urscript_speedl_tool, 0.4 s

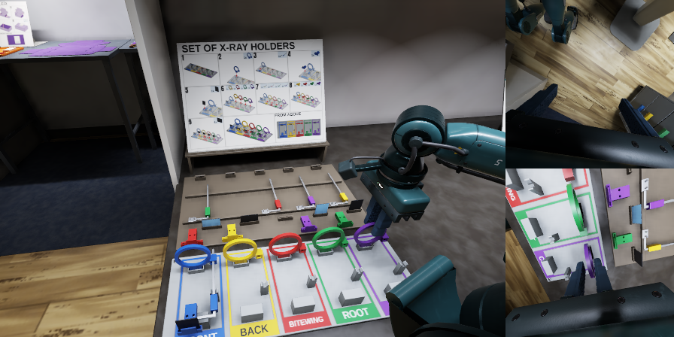R 241 379 317, 0 100 0, -15 0 99, 18. L -455 221 -47, 0 100 0, -87 0 -49, 110. Base. Head -29 37. Camera 463, 0 60 80, 100 0 0

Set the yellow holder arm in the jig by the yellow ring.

speedl(in_tool([0.000, 0.000, -0.024, 0.00, 0.00, 0.17]), a=5) # right
rq_move(199) # right
speedl(in_tool([0.000, 0.000, 0.000, 0.00, 0.00, 0.00]), a=5) # left
rq_move(0) # left
set_base([0.000, 0.000, 0.000])
set_head([0.00, 0.00])
